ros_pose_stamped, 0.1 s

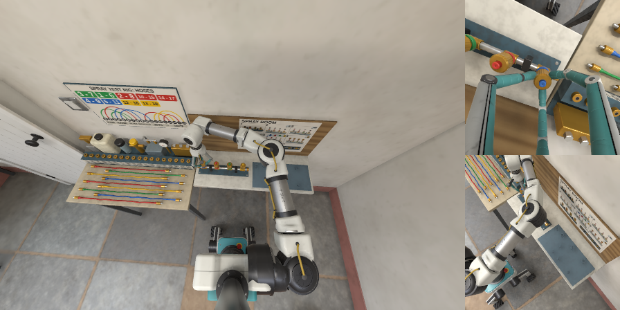R 546 186 92, 0 0 -100, 17 99 0, 26, tips 0 -19 199, 17 10 199, -17 10 199. Base. Camera 126 -1 979, 47 1 -88, 1 -100 0
pose: {position: {x: 0.5458, y: 0.1857, z: 0.0922}, orientation: {x: 0.083, y: 0.997, z: 0.000, w: 0.001}}
gripper: {position: 0.0259}
thumb: {thumb_x: 0.0000, thumb_y: -0.0193, thumb_z: 0.1990}
index: {index_x: 0.0169, index_y: 0.0100, index_z: 0.1988}
middle: {middle_x: -0.0166, middle_y: 0.0096, middle_z: 0.1994}
base: {forward: 0.0000, left: 0.0000, turn_left: 0.000}

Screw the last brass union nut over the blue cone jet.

pose: {position: {x: 0.5459, y: 0.1860, z: 0.0926}, orientation: {x: 0.084, y: 0.996, z: 0.000, w: 0.001}}
gripper: {position: 0.0294}
thumb: {thumb_x: 0.0000, thumb_y: -0.0211, thumb_z: 0.1984}
index: {index_x: 0.0188, index_y: 0.0115, index_z: 0.1985}
middle: {middle_x: -0.0183, middle_y: 0.0103, middle_z: 0.1991}
base: {forward: -0.0001, left: 0.0001, turn_left: 0.000}
